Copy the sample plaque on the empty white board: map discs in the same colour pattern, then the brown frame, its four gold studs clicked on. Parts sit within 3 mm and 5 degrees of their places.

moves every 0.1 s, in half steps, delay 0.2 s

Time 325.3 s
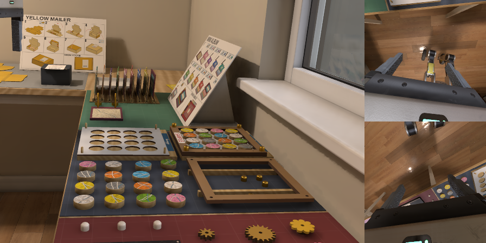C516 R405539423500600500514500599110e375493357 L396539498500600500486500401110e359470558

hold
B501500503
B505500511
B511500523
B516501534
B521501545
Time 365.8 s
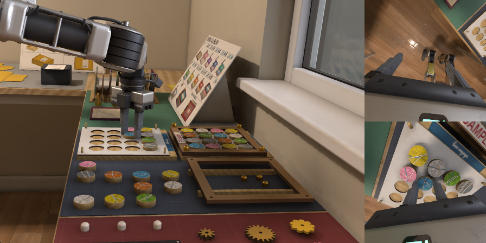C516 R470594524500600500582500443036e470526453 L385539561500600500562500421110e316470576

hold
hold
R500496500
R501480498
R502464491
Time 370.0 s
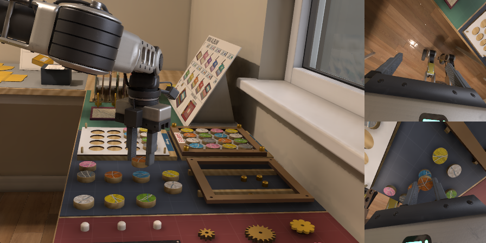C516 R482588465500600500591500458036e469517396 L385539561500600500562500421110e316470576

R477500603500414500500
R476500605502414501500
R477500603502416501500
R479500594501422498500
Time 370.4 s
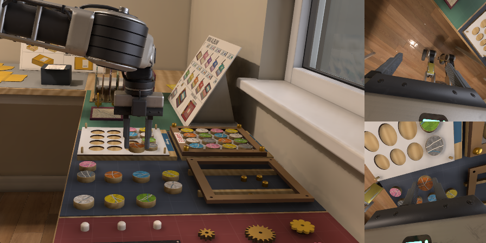C516 R477588487500600499598500521036e475520417 L385539561500600500562500421110e316470576

R482500584501430498500
R486504562501448498500
R490508540502466501500
R496512519502482501500
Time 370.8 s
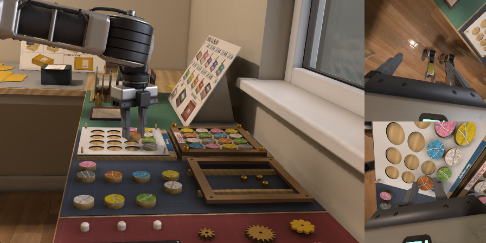C516 R473588508500600499571500571036e475521437 L385539561500600500562500421110e316470576

R500512507
R500508500
hold
hold
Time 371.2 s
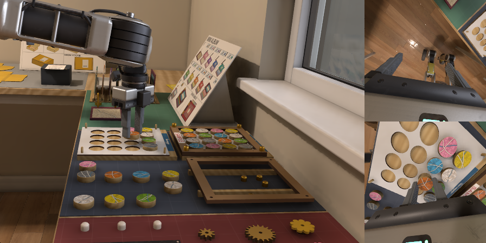C516 R472590513500600500558500581036e474522442 L385539561500600500562500421110e316470576

hold
R500510500
R500518500
R500518500
R500512500
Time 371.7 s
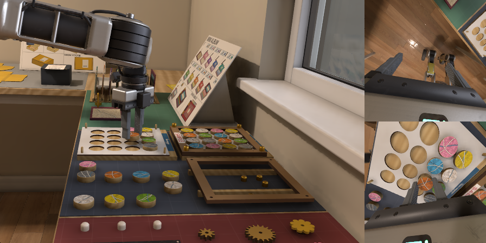C516 R472591513500600500558500581036e474523442 L385539561500600500562500421110e316470576

R500508500
R500508500500500500510
R502502501500500500509
hold
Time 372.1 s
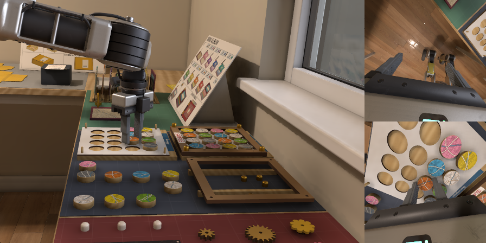C516 R472594513500600500558500581036e474524442 L385539561500600500562500421110e316470576

R500500500
R500496500
R501480498
R505466494
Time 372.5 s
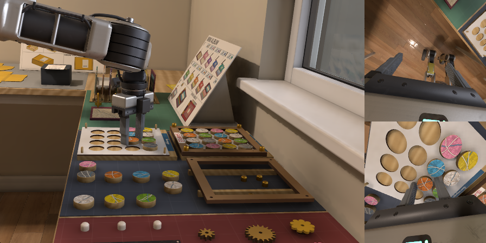C516 R472594513500600500558500581045e474524443 L385539561500600500562500421110e316470576

R514472475
R528488453500502500500
R542498431500504500500
R553500417500504500500e507486420
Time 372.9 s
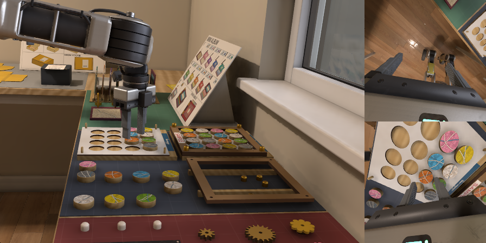C516 R474589510500600500558500581045e475522440 L385539561500600500562500421110e316470576

R555500411500504500500e503484420
R556500409500504500500
R554500408499504502500
R555500411497504500500
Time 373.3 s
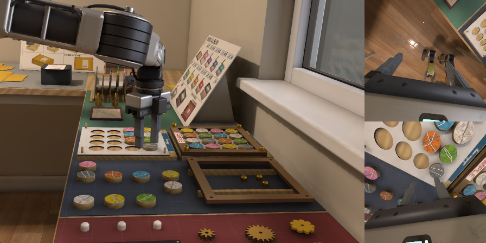C516 R484589492500600501561499579045e476519424 L385539561500600500562500421110e316470576

R550500420498504499500
R544504428
R534514445500502500500
R522522464
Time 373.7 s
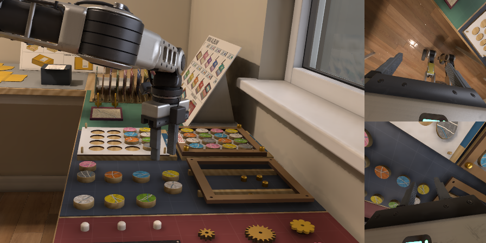C516 R495589474500600500563500578045e474518408 L385539561500600500562500421110e316469576

R510522483
R504516495
R500508500
hold
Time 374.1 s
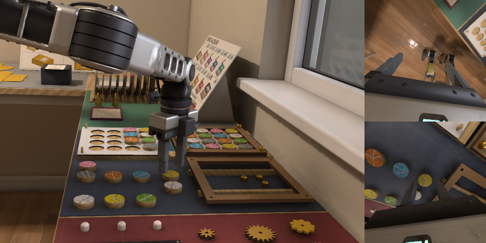C516 R499593467500600500563500577045e472518403 L385539561500600500562500421110e316469576

R500500500
hold
R500502500
R500512500
R500520500
R500518500
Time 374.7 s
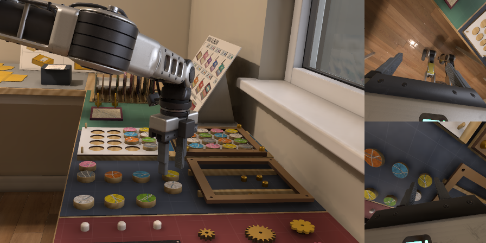C516 R499594467500600500563500577045e472519403 L385539561500600500562500421110e316469576

R500508500
R500504500500502500500
R500502500500502500460
R500500500500500500460
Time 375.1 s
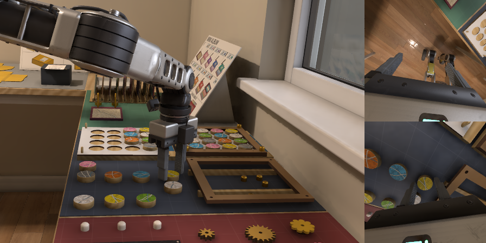C516 R499597467500600500563500577045e472520404 L385539561500600500562500421110e316469576

R500498500500500500460
hold
R500496500
R499482502
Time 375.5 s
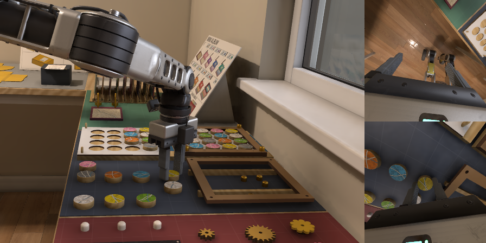C516 R499597467500600500564500577036e472520404 L385539561500600500562500421110e316469576

R495464506
R482456524500498500500
R466460545500496500500
R451476565500496500500
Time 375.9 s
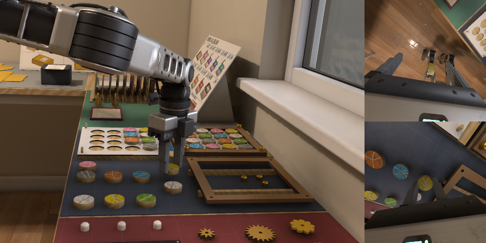C516 R498592468500600500564500577036e472519403 L385539561500600500562500421110e316469576

R441490578500496500500e515496559
R435500586500494500500
R435500586500494500500
R441500578502494501500
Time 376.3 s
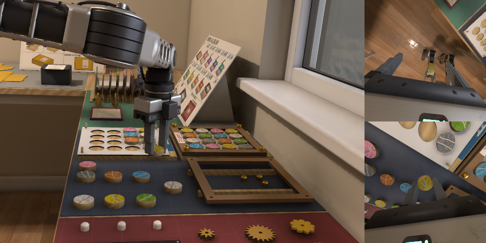C516 R488588482501600500561500579036e474518411 L385539561500600500562500421110e316470576

R450502570
R463506552500498500500
R475508534500498500500
R488512516
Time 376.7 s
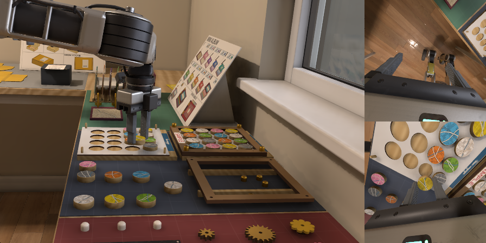C516 R476588499500600500559500581036e476519426 L385539561500600500562500421110e316470576

R495512506
R499508502
hold
hold
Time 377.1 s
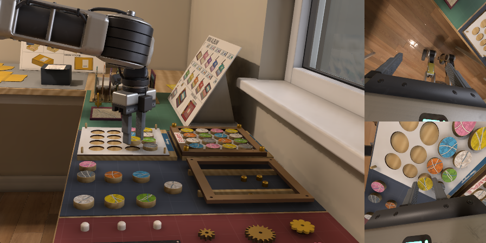C516 R474590502500600500558500581036e476521431 L385539561500600500562500421110e316470576

hold
R500510500
R500518500
R498518499
R501512498500502500500
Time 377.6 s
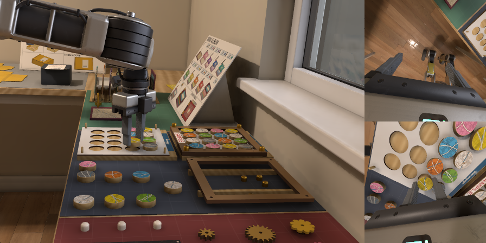C516 R474592502500600500558500581036e476521431 L385539561500600500562500421110e316470576

R500508500
R500506500500500500510
R500502500500500500509
R501496498
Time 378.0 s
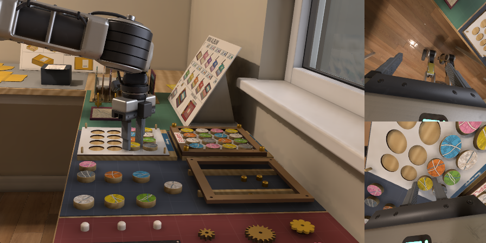C516 R474594502500600500559500581041e476523432 L385539561500600500562500421110e316470576

R501480498
R505466494500496500500
R516472475500484500500
R527488450500472500500
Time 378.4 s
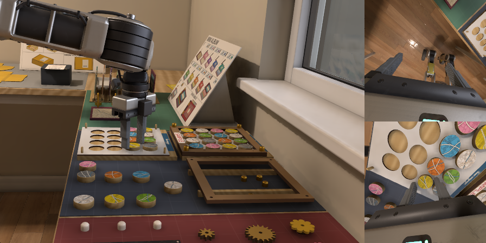C516 R474592502500600500559500581045e476522431 L385539561500600500562500421110e316470576

R541496426500460500500
R550498410500450500500
R555500404499446502500
R555502404499446502500
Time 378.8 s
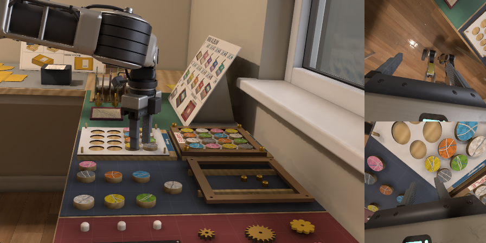C516 R481589489500600500538500593045e476519421 L385539561500600500562500421110e316470576

R555502404500446500500
R552500404500446500500
R549500412498450499500e477484438
R545504424498456499500e481484453
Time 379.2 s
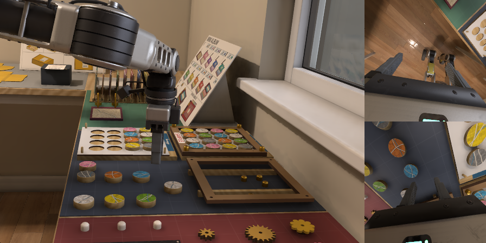C516 R492589469500600500499500600045e472517403 L385539561500600500562500421110e316470576

R533512443500468500500
R522522461500480500500
R512522481498490499500
R505516494498496499500
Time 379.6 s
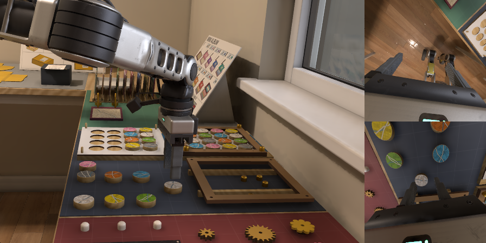C516 R500591454500600501471499596045e468515393 L385539561500600500562500421110e316470576

R500508500500498500500
hold
hold
R500512500
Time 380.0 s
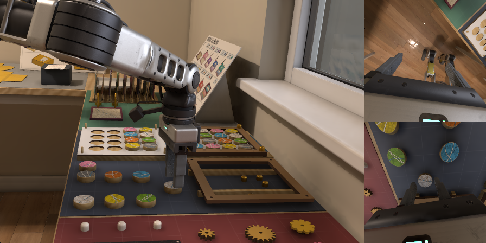C516 R501594452500600500468500595045e467516392 L385539561500600500562500421110e316470576

R498522499
R498518499
R500508500500500500460
R502504501500500500460
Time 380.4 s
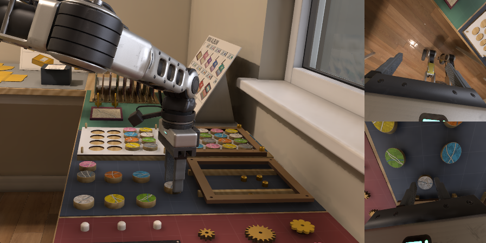C516 R501596452500600500468500595045e468516393 L385539561500600500562500421110e316470576

R500502500500500500463
hold
R500498500
R499482502500502500500
R497464508500508500500
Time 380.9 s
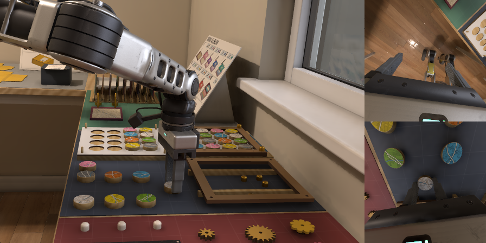C516 R501597452500600500468500595036e468517393 L385539561500600500562500421110e316470576

R485456526500524500500
R473460550500544500500
R459476574500564500500
R450492590499580502500
